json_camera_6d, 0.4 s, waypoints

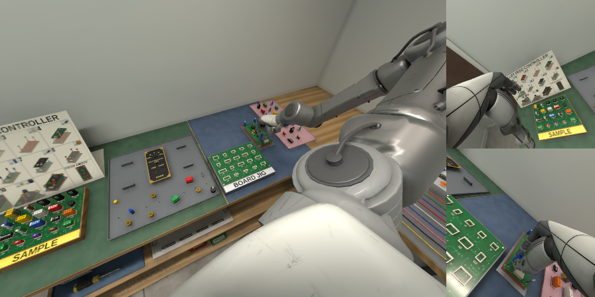R 189 -60 801, -2 64 77, -58 -64 51, 1, tips 16 37 135, 17 60 136, 7 48 69, -11 46 62. L -600 63 236, 0 66 75, 63 58 -51, 104, tips 9 10 133, 25 -112 135, 6 -113 135, -11 -113 131. Base. Head -39 48. Camera 637, 0 -66 -75
{"right": {"position": [0.189, -0.060, 0.801], "rotation": [-0.816, 0.432, -0.383, -0.577, -0.638, 0.510], "gripper": 0.001, "thumb": [0.016, 0.037, 0.135], "index": [0.017, 0.060, 0.136], "middle": [0.007, 0.048, 0.069], "ring": [-0.011, 0.046, 0.062]}, "left": {"position": [-0.600, 0.063, 0.236], "rotation": [0.773, -0.474, 0.421, 0.634, 0.578, -0.514], "gripper": 0.104, "thumb": [0.009, 0.010, 0.133], "index": [0.025, -0.112, 0.135], "middle": [0.006, -0.113, 0.135], "ring": [-0.011, -0.113, 0.131]}, "base": [0.000, 0.000, 0.000], "head": [-0.686, 0.844]}

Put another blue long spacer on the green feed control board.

{"right": {"position": [0.190, -0.059, 0.802], "rotation": [-0.817, 0.432, -0.383, -0.577, -0.638, 0.510], "gripper": 0.000, "thumb": [0.016, 0.046, 0.132], "index": [0.018, 0.052, 0.134], "middle": [0.007, 0.048, 0.069], "ring": [-0.011, 0.046, 0.062]}, "left": {"position": [-0.600, 0.063, 0.236], "rotation": [0.773, -0.475, 0.419, 0.634, 0.578, -0.514], "gripper": 0.104, "thumb": [0.009, 0.010, 0.133], "index": [0.025, -0.112, 0.135], "middle": [0.006, -0.113, 0.135], "ring": [-0.011, -0.113, 0.131]}, "base": [0.000, 0.000, 0.000], "head": [-0.684, 0.844]}
